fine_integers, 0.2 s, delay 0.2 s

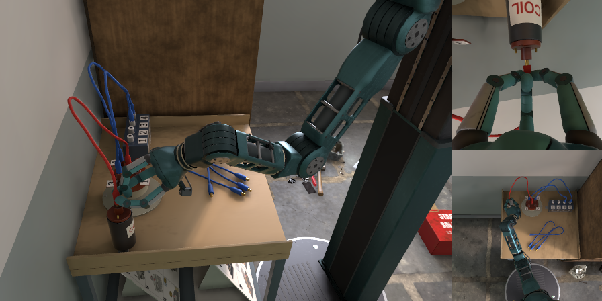R 692 58 157, 92 8 -39, 14 85 51, 10, tips 0 -11 154, 13 7 149, 12 -7 130. Base. Camera 659 632 705, -26 -74 -62, -96 29 5
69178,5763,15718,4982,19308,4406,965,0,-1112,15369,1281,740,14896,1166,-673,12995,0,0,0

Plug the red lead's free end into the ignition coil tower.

69102,5771,15062,4998,19400,4368,0,0,633,14328,-419,-205,13810,1141,-674,13019,-1,0,-3
